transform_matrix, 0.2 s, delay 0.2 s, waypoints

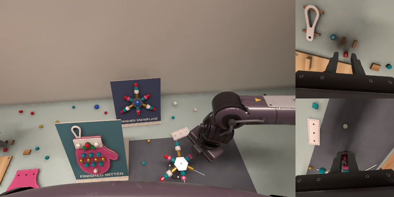R 296 -184 916, 0 0 -100, -81 -59 0, 13. L 314 685 843, 1 0 -100, 30 -95 0, 30. Base. Head 2 54. Camera 127 4 1507, 58 1 -81, 3 -100 0
right matrix: 0.589 -0.808 -0.001 0.296 -0.808 -0.589 0.004 -0.184 -0.004 -0.002 -1.000 0.916; gripper: 0.013
left matrix: 0.955 0.298 0.005 0.314 0.298 -0.955 0.002 0.685 0.005 0.000 -1.000 0.843; gripper: 0.030
base: 0.000 0.000 0.000
head: 0.028 0.949

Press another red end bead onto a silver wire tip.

right matrix: 0.589 -0.808 -0.001 0.297 -0.808 -0.589 0.005 -0.185 -0.004 -0.002 -1.000 0.917; gripper: 0.000
left matrix: 0.955 0.298 0.005 0.314 0.298 -0.955 0.002 0.683 0.005 0.000 -1.000 0.843
base: 0.000 0.000 -0.001
head: 0.018 0.948
